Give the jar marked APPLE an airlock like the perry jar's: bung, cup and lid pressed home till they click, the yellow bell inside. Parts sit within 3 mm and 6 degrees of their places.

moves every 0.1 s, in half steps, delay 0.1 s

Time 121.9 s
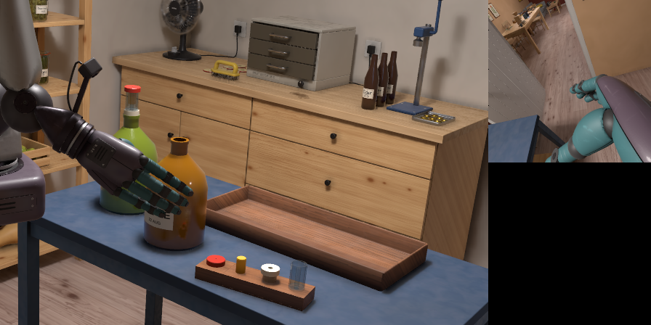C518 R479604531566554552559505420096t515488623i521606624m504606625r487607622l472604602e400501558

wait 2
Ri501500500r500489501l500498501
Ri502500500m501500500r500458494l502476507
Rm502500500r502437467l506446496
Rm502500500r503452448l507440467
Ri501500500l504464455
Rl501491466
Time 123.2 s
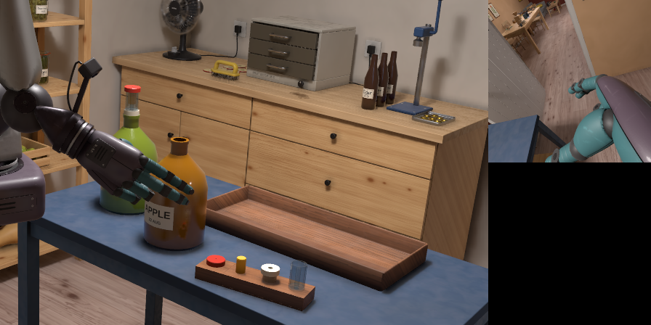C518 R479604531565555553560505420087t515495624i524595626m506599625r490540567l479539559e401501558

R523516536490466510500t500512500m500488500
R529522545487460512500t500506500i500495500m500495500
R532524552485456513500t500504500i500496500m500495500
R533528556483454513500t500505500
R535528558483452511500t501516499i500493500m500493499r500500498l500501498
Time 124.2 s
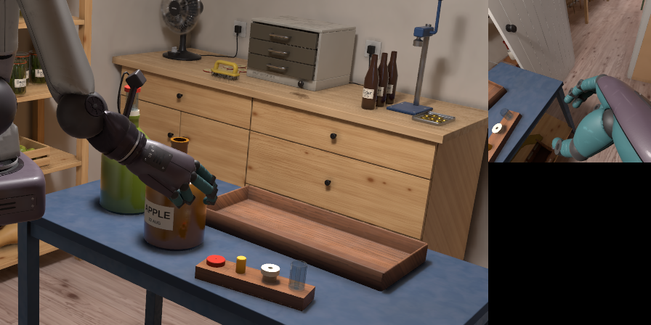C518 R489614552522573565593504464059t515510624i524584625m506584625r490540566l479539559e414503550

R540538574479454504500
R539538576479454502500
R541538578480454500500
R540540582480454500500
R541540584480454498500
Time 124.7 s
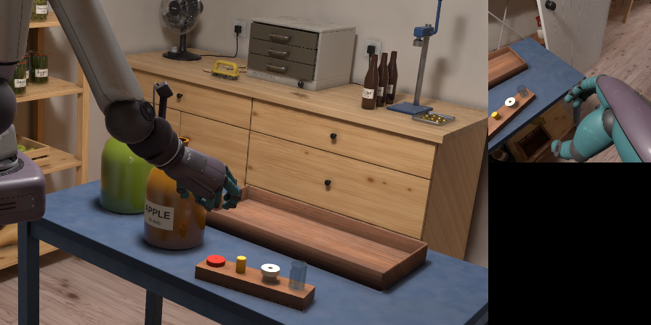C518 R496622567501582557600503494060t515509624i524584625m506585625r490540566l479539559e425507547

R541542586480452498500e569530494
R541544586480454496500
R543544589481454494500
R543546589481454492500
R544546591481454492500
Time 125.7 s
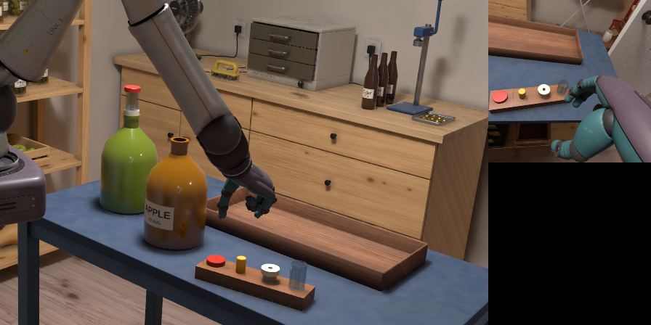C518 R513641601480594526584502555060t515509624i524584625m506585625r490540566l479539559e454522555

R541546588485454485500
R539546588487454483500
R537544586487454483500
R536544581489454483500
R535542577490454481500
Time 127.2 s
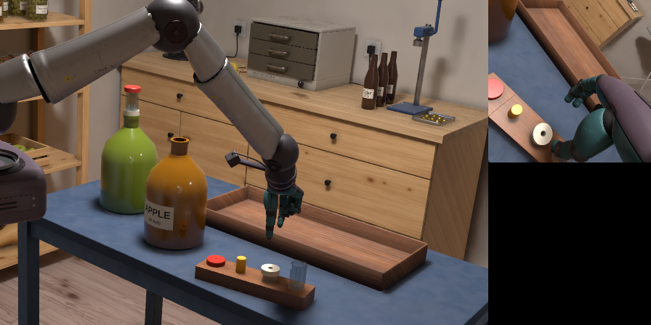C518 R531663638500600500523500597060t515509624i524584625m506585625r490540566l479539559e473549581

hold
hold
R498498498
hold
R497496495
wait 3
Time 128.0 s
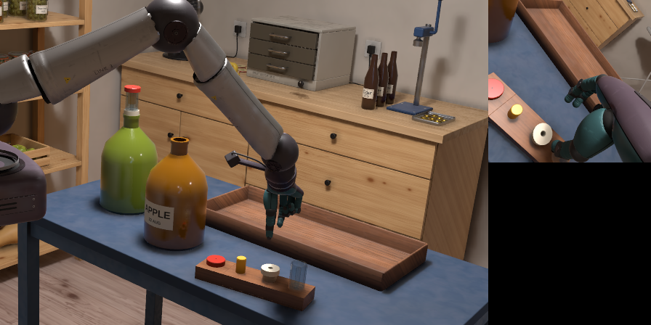C518 R531663637500600500523500597060t515509624i524584625m506585625r490540566l479539559e473549580

R498502498
R499516494
R501536488498500500500
R501562486
R499582485
R498588489
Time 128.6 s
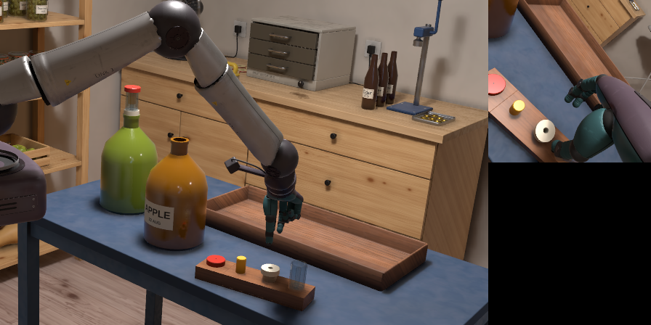C518 R531669636500600499523501597060t515509624i524584625m506585625r490540566l479539559e476554579

R499584494500500498500
R498568498
R498552498
R498530498
hold
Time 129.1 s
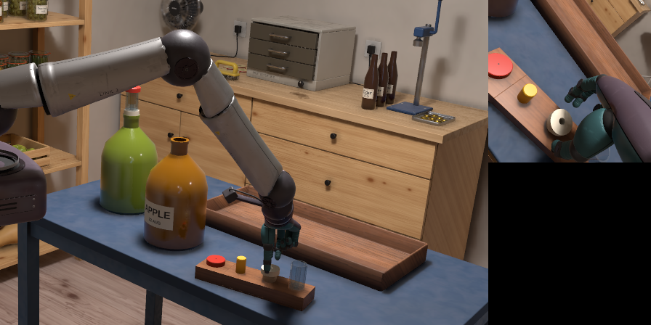C518 R531683635500600499523501597060t515509624i524584625m506585625r490540566l479539559e480565578

hold
hold
R498500500
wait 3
R498498500
R498498502
hold
hold
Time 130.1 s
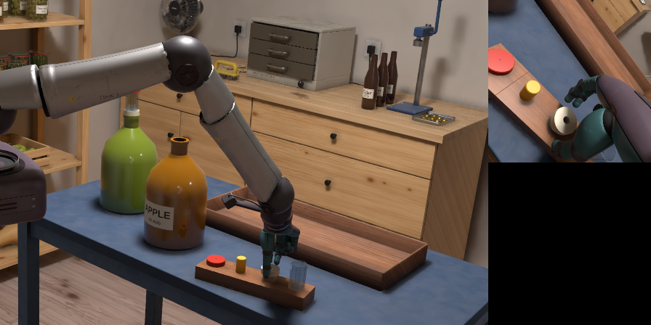C518 R531685635500600500523500597060t515509624i524584625m506585625r490540566l479539559e480566578

hold
R500504498t500506500i500495500m500495500
R500508498
R500508498t500506500i500495500m500495500
Rt500504500i500495500m500495500
Rt500504500i500495500m500495500
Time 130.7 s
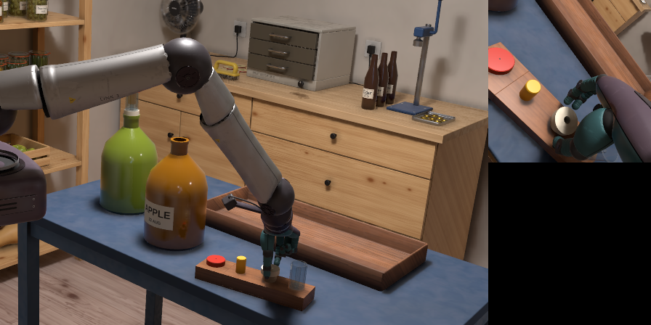C518 R532686635500600499523500597048t515515624i524578625m506579625r490540566l479539559e480567578

R498500500t500504500i500495500m500495500
Rt500504500i500495500m500495500
Rt500504500i500495500m500495500
Rt500504500i500495500m500495500
Rt500502500i500499500m500499500
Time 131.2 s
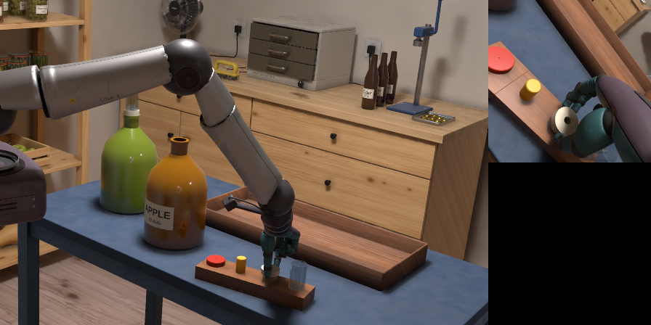C518 R532686635500600500523500597037t515519625i524571626m506572625r490540566l479539559e480567578

Rt500507499i500498499m500499499r500501498l500500499
Rt501512498i499496499m500497499r500500497l500500497
Rt501512498i499495499m500495499r500500497l501500497
Rt501512498i499493499m500493498r500500497
Rr500500497l501501498
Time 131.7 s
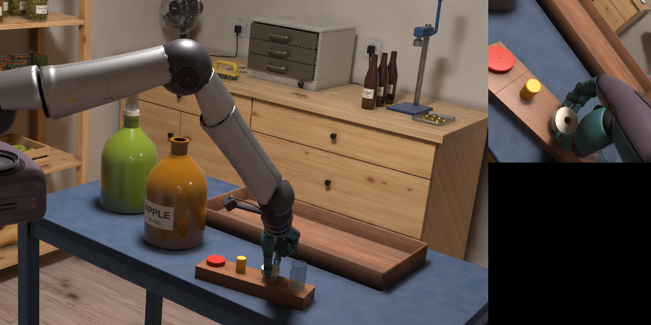C518 R532686635500600500523500597035t515521624i523571625m506572625r490540563l479539557e480567578

Rr500500497l500500498
Rr500500497l500500498
Rr500500497l500500498
hold
Rr499501498l500501498
R498494500
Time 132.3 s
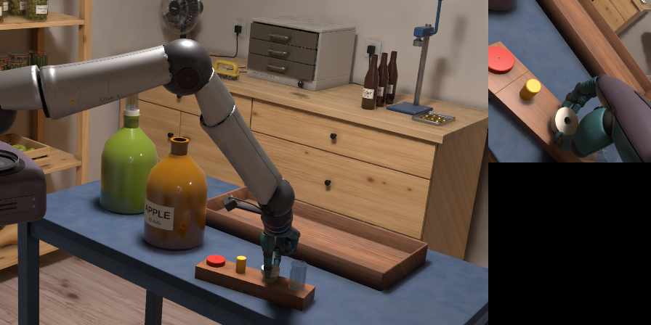C518 R532686635500600500523500597035t515521625i524570625m506571625r491540558l479540553e480567578

R498474500
R495446503r500501499l500501499
R489414514502502500500
R477392530502504500500
R465380548500506500500r500502499e452400535
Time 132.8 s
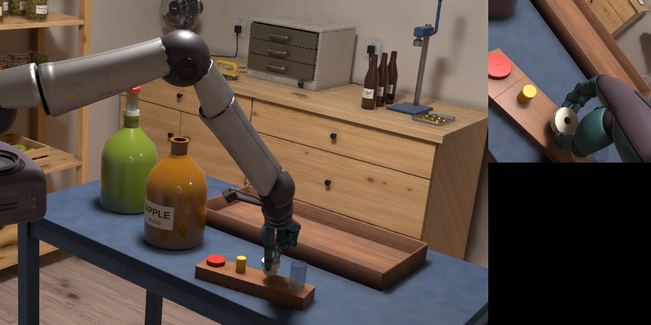C518 R531678636500600500523500597035t515521625i524570626m506571625r490541557l478542551e477558578

R457378560500510500500e441398547
R448382571500514500500
R442388573500516502500
R437392577500518502500
R432396580500522500500
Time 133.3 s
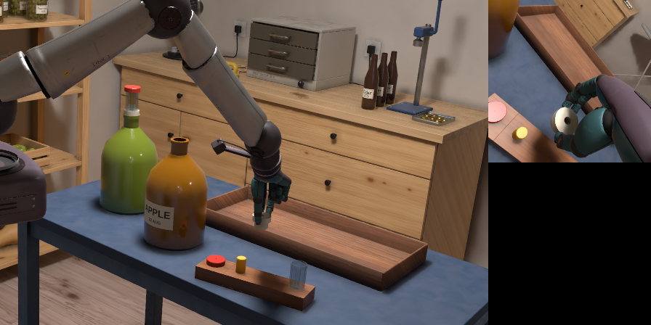C518 R522655649500600500531500595035t515521625i524570626m506571625r490543556l478542551e464538587

R430398581500524500500
R426400580500526500500
R424404580500528500500
R419406581500532500500
R418410581500534500500
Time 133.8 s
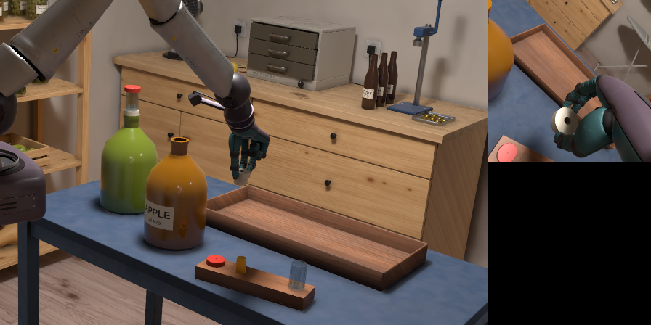C518 R508636665500600500547500588035t515521625i524570626m506571625r490543556l478542551e444524600

R413414582500538500500
R407420581500540500500
R403426584502542500500
R398440585502540500500e329514582
R398456585502538498500e338532580
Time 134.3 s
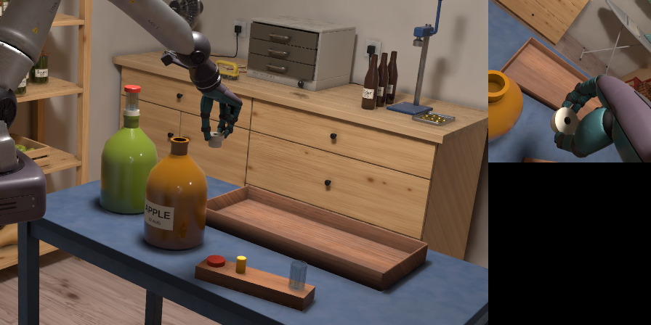C518 R491620681499600500568501573035t515521625i524570626m506571625r490543556l478542551e413520615

R411476575500530498500
R428490562500522498500
R453498537
hold
hold
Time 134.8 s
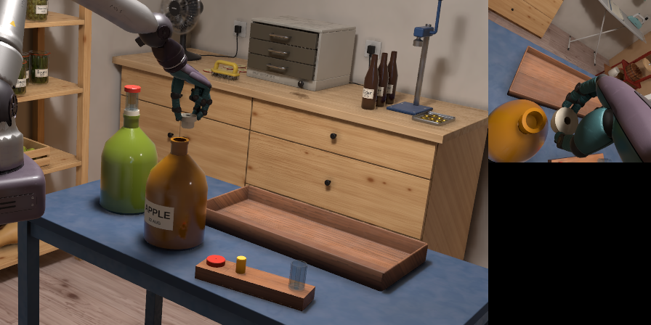C518 R476617694500600500579500561035t515521625i524570626m506571625r490543556l478542551e394526625

R496498499
hold
hold
hold
hold
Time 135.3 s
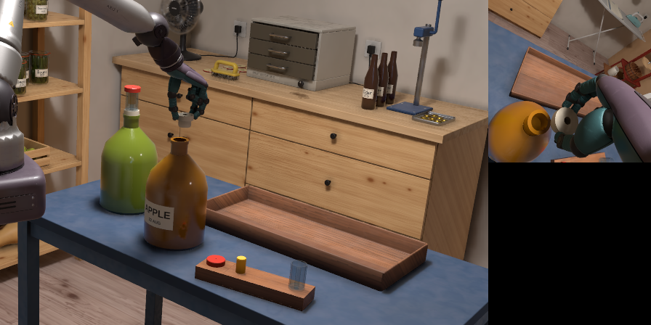C518 R475617695500600500580500561035t515521625i524570626m506571625r490543556l478542551e394526625

R501498496
R501500494
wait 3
R494506507500502500500
R488514518498502502500
R483528523
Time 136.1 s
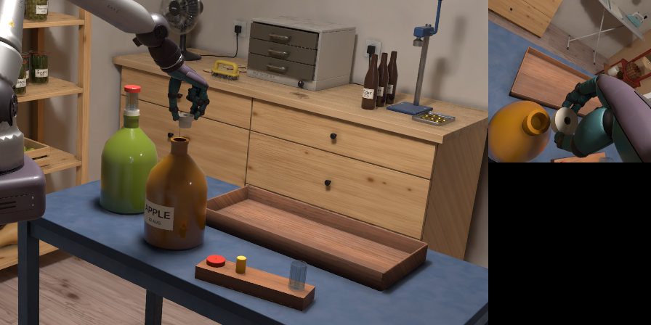C518 R475618695500600500580500560035t515521625i524570626m506571625r490543556l478542551e393527626

R486538519
R491540512
R495536505
R498528502
R498522498
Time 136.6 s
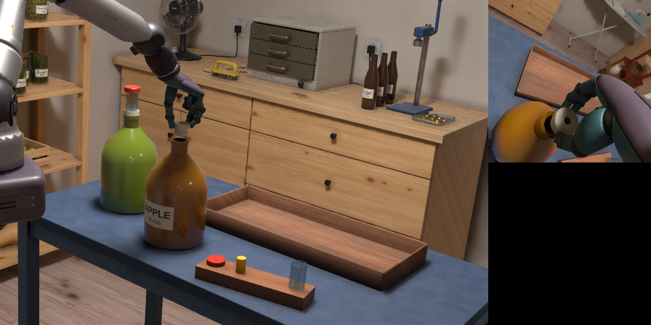C518 R473625699499600499580502560035t515521625i524570626m506571625r490543556l478542551e393532630

R499516496
R499514496
hold
hold
hold
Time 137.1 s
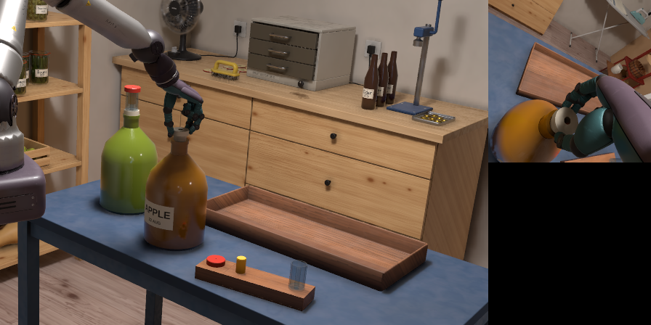C518 R473628699499600499580501560035t516521625i524570626m506571625r490543556l478542551e394532630

R501502496498500500500
hold
hold
hold
R499498496t500509498i500495499m500496499
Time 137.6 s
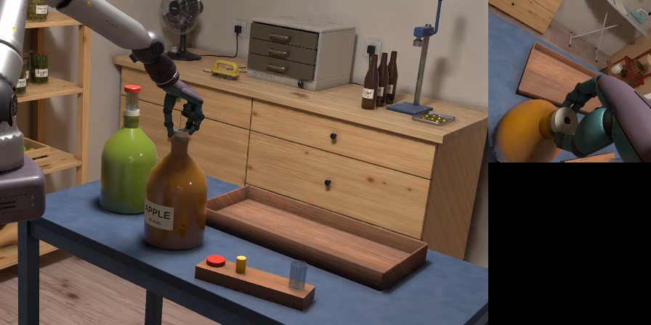C518 R473628699499600498580502560035t516520624i524570626m506571625r490543556l478542551e394533631

Rt500503500i500498500m500499500
Rt500499500i500501500m500501500
Rt500497500i499503500m500503500
R501498496t500495500i499505500m500505500
R501496496t499494500i500508500m500506500r500498504l500499501
R501486494502500498500t499497500i500505500m500504500r500499504l501498505
R502476492t499500500r500498507l500499504
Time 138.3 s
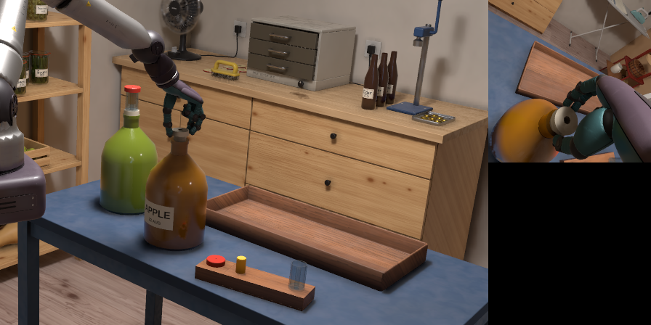C518 R473628699499600498580502560048t516514625i524578626m506578625r490542558l478541552e393533631

R500472490504500499500l500499503
R502474490r500501503l500500502
R502482492r500500502
Rr500500502l500500502
hold
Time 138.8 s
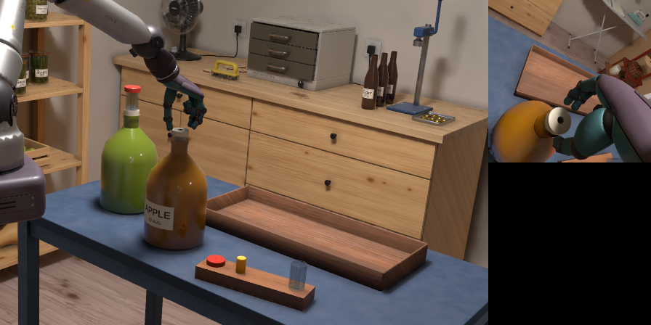C518 R473624698500600500580500560049t515515625i523579626m506578625r490541564l478540557e393530628

Rl500500502
R498496498r500499501l501500501
Rl501500501
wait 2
Rt500512500i500488500m500488500
hold
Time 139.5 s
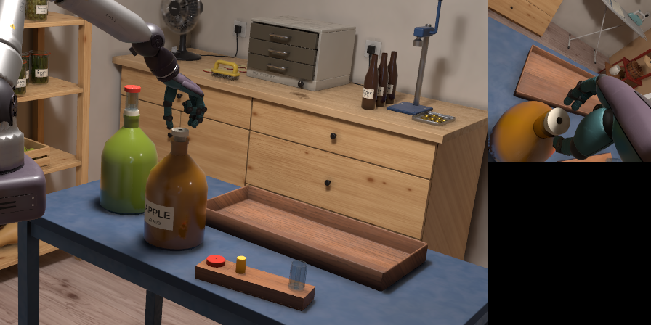C518 R473623698500600500580500560043t515518625i523576626m506575625r490540566l479540559e393530628

Rt500512500i500486500m500488500
Rt500503499i500497499m500498499
Rt501507498i500495499m500496499r500501498l500500498
Rt500501500i500498500m500499500r500501500l500499500
Rt500504500i500496500m500497500r500500499
